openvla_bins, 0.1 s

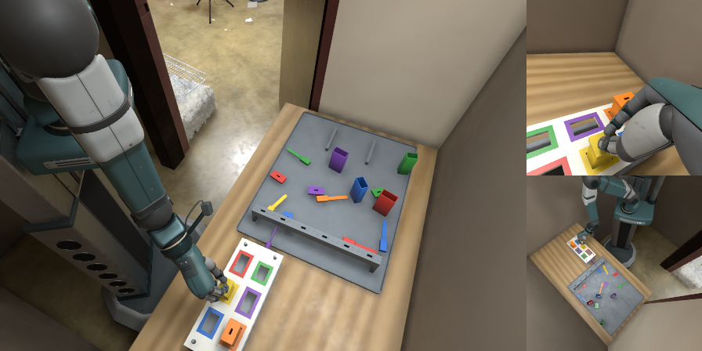R -90 242 694, 41 45 79, 24 79 -57, 0, tips 15 38 124, 17 56 125, 6 43 74. Base. Camera 828, 0 -58 -81

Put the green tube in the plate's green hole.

119 129 120 128 129 132 8 128 123 128 127 132 128 128 128 128 128 128 128
